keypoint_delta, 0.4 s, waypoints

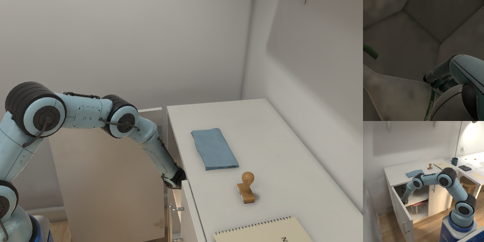R 222 904 955, 99 8 13, 13 0 -99, 114, tips 18 -13 147, 25 125 148, 4 124 149, -15 125 145, -32 119 124. Camera 992, 1 53 85, 100 -1 0

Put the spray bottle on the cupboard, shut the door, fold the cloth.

R523500503499501500499501500t500500499m500500500r500500500l499503498
